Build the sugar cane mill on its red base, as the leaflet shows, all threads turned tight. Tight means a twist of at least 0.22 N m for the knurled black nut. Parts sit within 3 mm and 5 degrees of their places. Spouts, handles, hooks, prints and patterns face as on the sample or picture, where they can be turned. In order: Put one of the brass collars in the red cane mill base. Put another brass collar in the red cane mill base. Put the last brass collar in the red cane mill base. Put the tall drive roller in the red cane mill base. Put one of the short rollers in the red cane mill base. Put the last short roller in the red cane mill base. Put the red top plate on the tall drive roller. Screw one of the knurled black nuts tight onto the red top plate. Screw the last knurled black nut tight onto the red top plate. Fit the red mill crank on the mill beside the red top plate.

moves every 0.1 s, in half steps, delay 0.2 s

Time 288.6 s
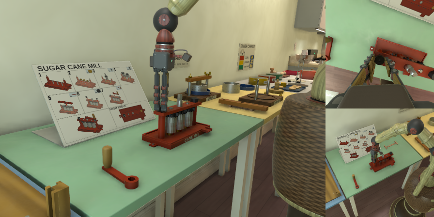C514 R502553473500600500550500586031e579412463

R503496499500606500500
R502496501500606500500
R502496501500606500500
R502496501500606500500
R502496501500606500500
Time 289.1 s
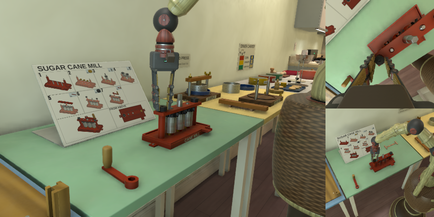C514 R502553473500600500600500507031e579412463

R502496501500606500500
R502496501500606500500
R502496501500606500500
R502496501500606500500
R502496501500598500500
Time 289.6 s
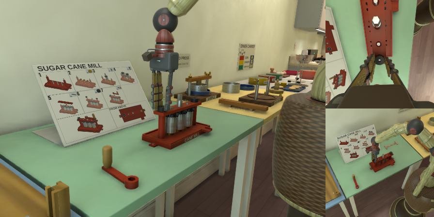C514 R502553473500600500555500416031e579412463

R504496501500582500500
R504496501500554500500
R504496501500524500500
hold
hold
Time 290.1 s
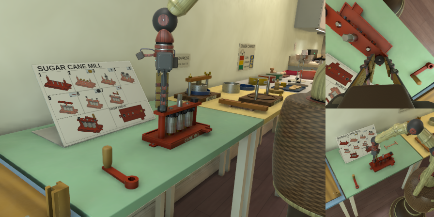C514 R502553473500600500506500400031e579412463

R504496501500500500510
hold
hold
hold
hold
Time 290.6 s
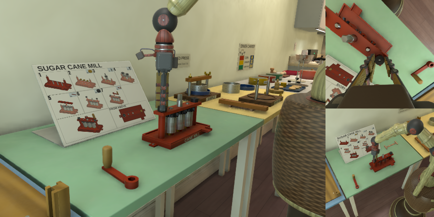C514 R502553473500600500506500400031e579412463

hold
R503498499500496500500
R503498499500474500500
R503496499500448500500
R504496499500422500500
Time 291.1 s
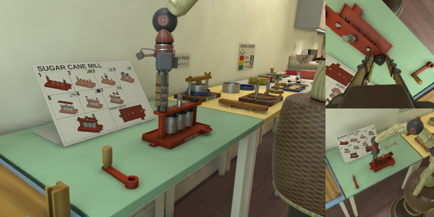C514 R502553473501600500513500401041e579412463

R504496499500406500500
R504496499500398500500
R504496501500394500500
R504496501498394499500
R504498499498394499500
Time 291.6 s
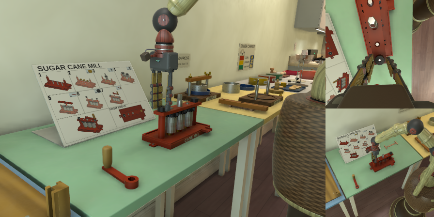C514 R502553473500600501583500444041e579412463

R503498499500396500500
R504496501500396500500
R504496501500394500500
R504496501499394502500
R504496499500394500500
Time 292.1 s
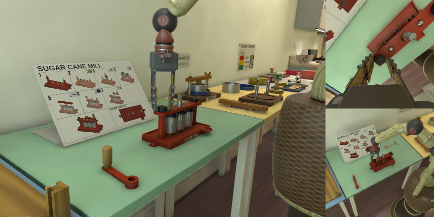C514 R502553473501600500589499545041e579412463

R504496501500396500500
R502496501500396500500
R502496501500394500500
R502496501500394500500
R504496499500396500500
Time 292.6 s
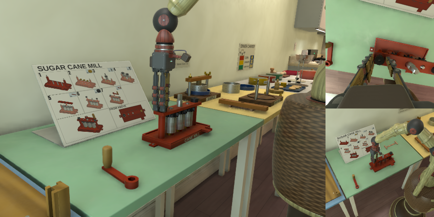C514 R502553473500600500523500597041e579412463

R504496499500396500500
R504496501500394500500
R502498501500394500500
R502498501500396500500
R503496499500396500500
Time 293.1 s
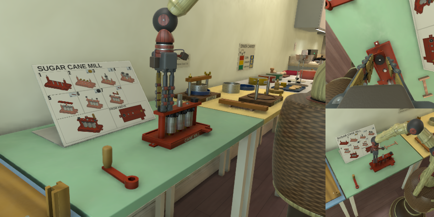C514 R502553474501600500433500575041e579412463

R502496501499394502500
R502496501499394502500
R504496499500394500500
R504496499500396500500
R503496499500396500500
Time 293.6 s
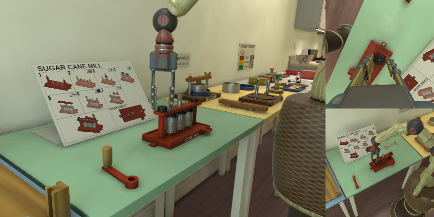C514 R502553473501600500402501478041e579412463

R502496501500394500500
R502496501500396500500
R504496499499412502500
R504496499499432502500
R504496499500462500500
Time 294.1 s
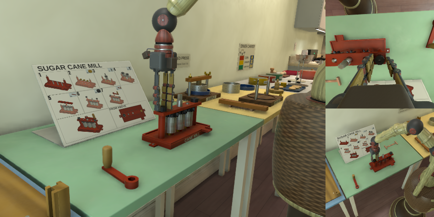C514 R502553473500600500455500411041e579412463

hold
hold
R502498501500500500483
hold
R504496501
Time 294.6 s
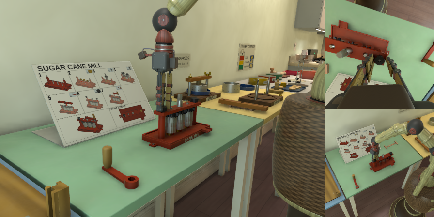C514 R502553473501600500465500406041e579412463

hold
hold
hold
hold
hold
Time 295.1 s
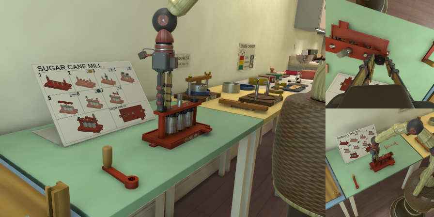C514 R502553473501600500465500406031e579412463

hold
hold
R504496501500506500500
R504496501500528500504
R504496501500554500500
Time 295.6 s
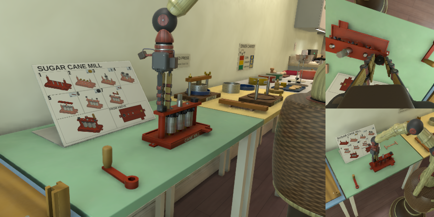C514 R502553473501600500461500408031e579412463

R504496501500582500500
R504496501500602500500
R504496501500610500500
R504496501502612501500
R504496499502612501500
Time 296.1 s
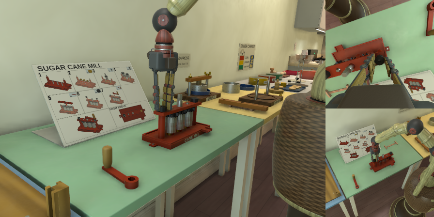C514 R502553473501600500410500457031e579412463

R504496499500612500500
R504496499500612500500
R504496499500612500500
R504496499500612500500
R504496499500612500500
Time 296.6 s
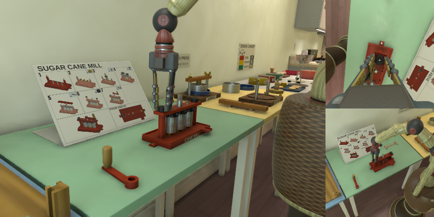C514 R502553474500600500423500564031e579412463

R504496499500612500500
R504496499500612500500
R504496499500612500500
R503496499500612500500
R503496499500612500500
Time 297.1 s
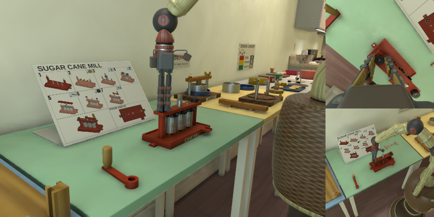C514 R502553474500600500514500599031e579412463

R503496499500612500500
R503496499500612500500
R503496499500608500500
R503496499500586500500
R503496499500564500500
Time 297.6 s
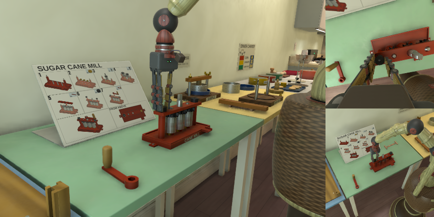C514 R502553473500600500587500549031e579412463

R503496499500550500500
R503496499500548500500
R502496501500548500500
R502496501500548500500
R502496501500546500500
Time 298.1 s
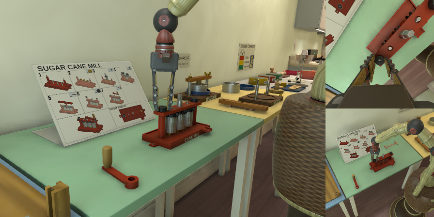C514 R502553473500600500600500501031e579412463

R502496501500544500500
R504496501500490500500
hold
hold
hold
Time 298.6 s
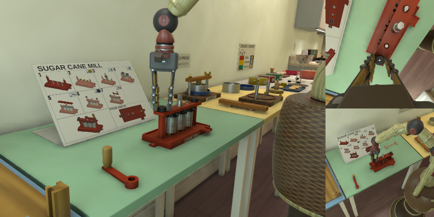C514 R502553473500600500599500488031e579412463

hold
R502496501500510500500
R503496499500522500500
R503496499500526500500
R503496499500524500500
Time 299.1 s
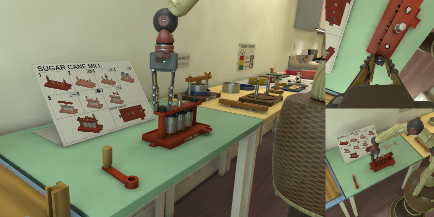C514 R502553473500600500598500481031e579412463

R502496501500520500500
R502496501500516500500
hold
hold
R502496501500504500517
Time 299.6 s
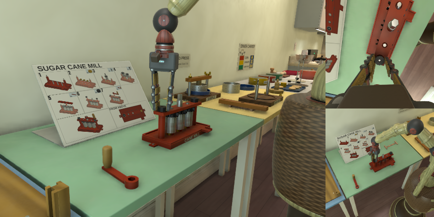C514 R502553473500600500595500468031e579412463

hold
hold
hold
hold
hold
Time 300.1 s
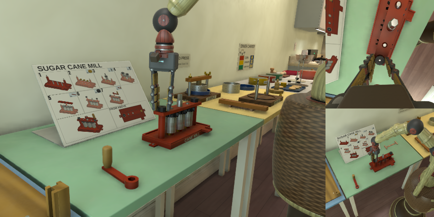C514 R502553473500600500594500467040e579412463

hold
R504488499
R503476497500498500500
R501456485500492500500
R498444468500484500500
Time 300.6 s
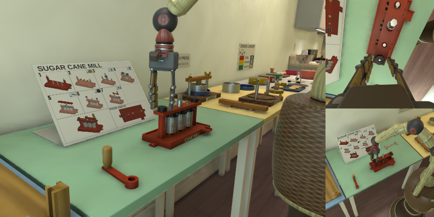C514 R502551473500600500594500467048e580411463

R490452442500474500500
R486474422500466500500
R482498408500464500500
R479512405500464500500
R479524403500464500500
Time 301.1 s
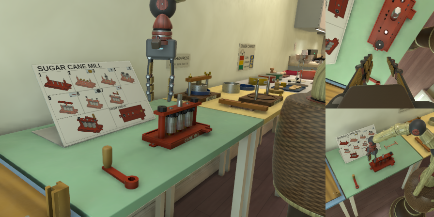C514 R498543457500600501600500491048e581409455

R479528403497462501500
R481532403497464501500
R481536403497464501500
R481540403499464502500
R481544405499464502500
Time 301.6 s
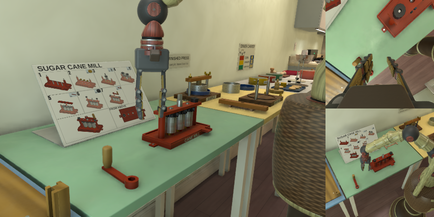C514 R491553429501600501596499527048e573416443

R482546408497466501500
R483548412497464501500
R483550418497464501500
R487550426499466502500
R491542444499470502500
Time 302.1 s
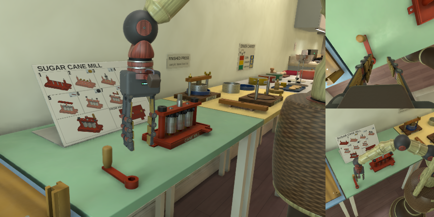C514 R486567405501600501582499557048e564428430

R495532465497476501500
R498516487497486501500
R503506499497494501500
R502498501499498502500
hold
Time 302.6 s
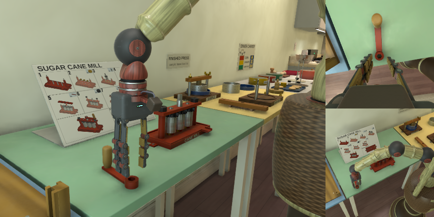C514 R484573398500600500573500569048e561435425

R503496499500500500500
hold
hold
hold
hold
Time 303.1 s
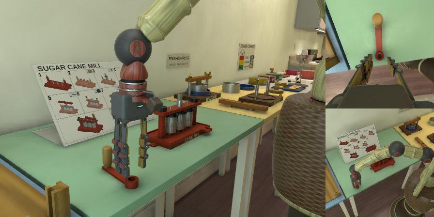C514 R484574398500600500572500569048e560435425

hold
R502502501
R501510503
R501524503
R499532502
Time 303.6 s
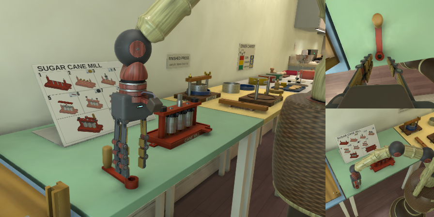C514 R484575399500600500572500569048e560436425

R501534503
R502528501
R504516501
R504506501
R504500501
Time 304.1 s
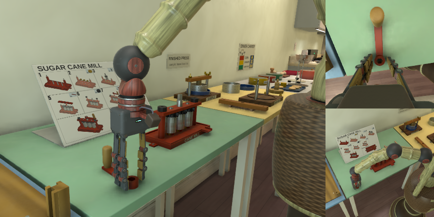C514 R483583399500600500572500569048e557442424

hold
hold
hold
R503496499500500500475
hold
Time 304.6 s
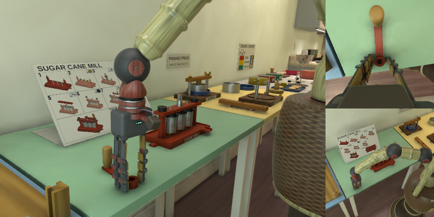C514 R484584399500600500572500569048e557442424

hold
R504496501
hold
hold
hold
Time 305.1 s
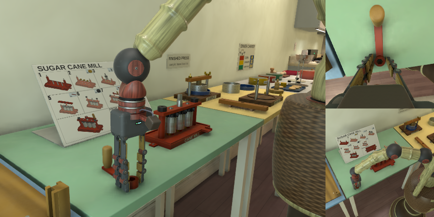C514 R484584399500600500572500569035e557442424

hold
hold
hold
hold
hold
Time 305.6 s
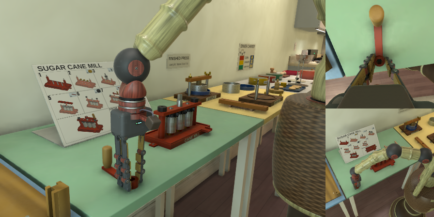C514 R484584399500600500572500569033e557442424

R502490501
R502482501
R504460506500504500500
R510436514500508500500
R513414530499516502500
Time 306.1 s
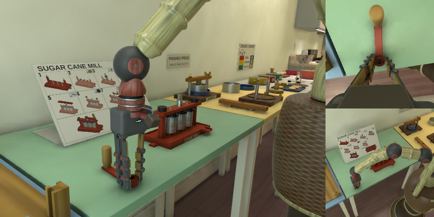C514 R484581399501600500573499568032e558440425

R522410549502524501500
R527412566502530501500
R528422575502532501500
R531428580501534498500
R533434585501534498500
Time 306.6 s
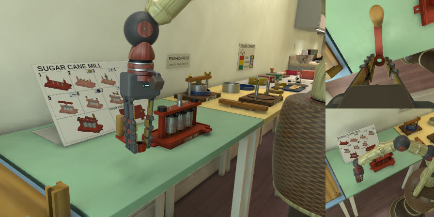C514 R489558415499600499588501548032e568423434

R534438587503534499500
R536444590503534499500
R537448592503534499500
R536452596503536499500
R536454596503536499500
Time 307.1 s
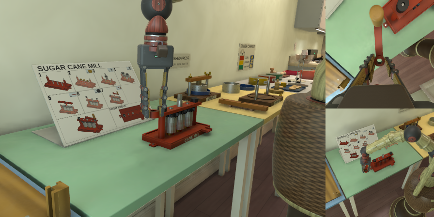C514 R498544438500600499598500518032e580410446

R538458597503536499500
R539462599503536499500
R539466599502538501500
R538472597502538501500
R536478594503538499500
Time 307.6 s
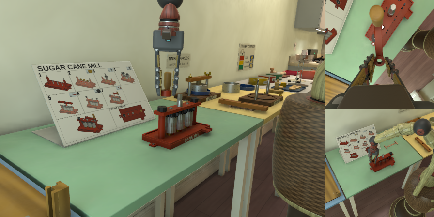C514 R507535461500600499599500487032e591402457

R535484592503536497500
R534492589503536499500
R531502584503538499500
R529512577503538499500
R524524561503534499500
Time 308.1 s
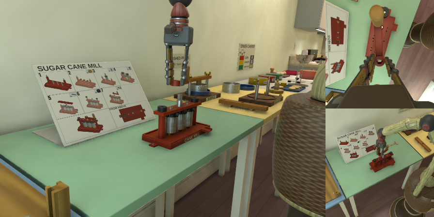C514 R515532485500600499589499455032e597399466

R518534540503528499500
R512532521503518499500
R506520508504510501500
R503506503502504501500
hold
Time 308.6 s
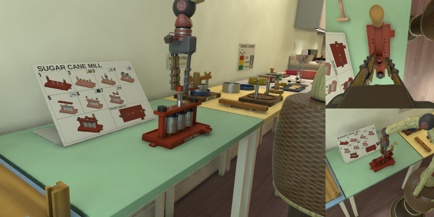C514 R519540494500600500577500436032e595402470

hold
hold
hold
hold
R504498499503500499500
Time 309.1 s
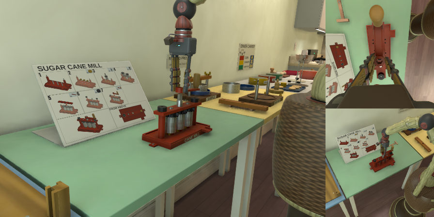C514 R519540495500600499577499436032e595402470

R505500497
R505502497
R504504499
R504506499
R504506499
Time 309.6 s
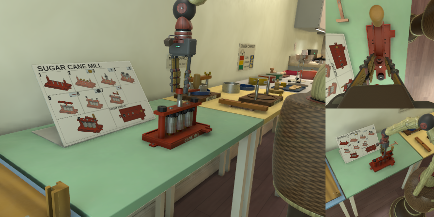C514 R519542494501600500577500436032e594403470

R502506501
R502506501
R503506499
R503506499
R504506499
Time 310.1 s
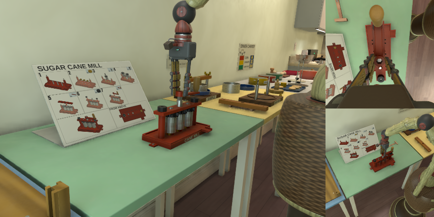C514 R519545494501600500577500436032e593404471

R504506501
R504506501
R503506499
R503504499
hold
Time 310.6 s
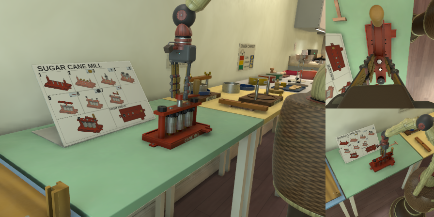C514 R519548494501600500577500436032e591405471

R504500499
hold
hold
R502496501
hold
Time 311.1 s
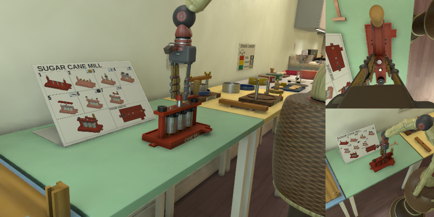C514 R519548494501600500577500436032e591405471

hold
hold
hold
hold
hold
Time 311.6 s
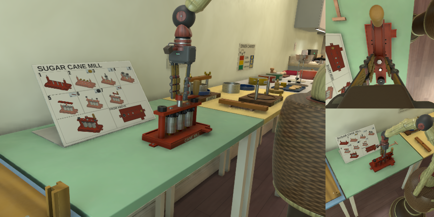C514 R519548494501600500577500436032e591405471

hold
R504496499500500500517
hold
hold
hold
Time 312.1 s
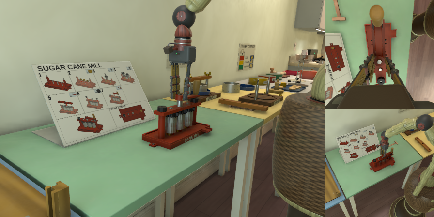C514 R519548494501600500577499436032e591405471

hold
hold
hold
R502494501
R502488501
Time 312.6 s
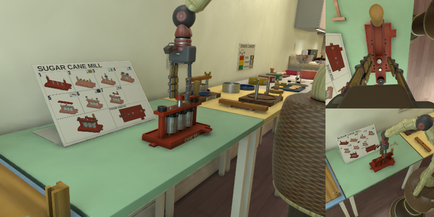C514 R519548494501600500577499436050e591405471

R503472499
R504450499499498502500
R507426498
R512412496500500500500
R521412486
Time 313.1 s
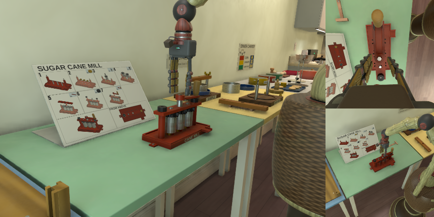C514 R519536494500600500577500437050e597401469

R533422475
R540444469
R539464471
R530482478
R518492489
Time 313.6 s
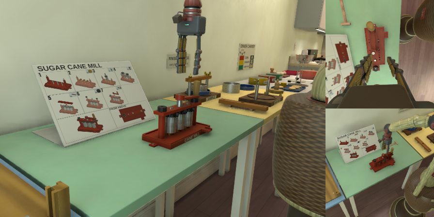C514 R527521487500600501577500436050e611393464

hold
hold
R504496499
hold
hold
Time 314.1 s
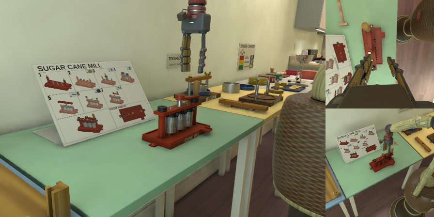C514 R528521486501600500577500436050e613393463

hold
hold
hold
hold
hold
